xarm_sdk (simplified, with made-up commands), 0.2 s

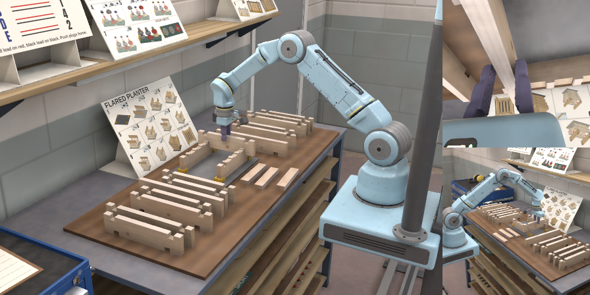R 655 -84 107, -1 0 -100, -2 100 0, 27. Base. Camera -176 1446 795, 45 -81 -39, -88 -48 0
arm.set_servo_cartesian([655.2, -84.4, 106.5, 179.9, -0.4, -179.0])
arm.set_gripper_position(324)
base.move(0.0, 0.0, 0.0)

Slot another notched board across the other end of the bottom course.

arm.set_servo_cartesian([653.6, -80.8, 152.1, 179.9, -0.4, -178.9])
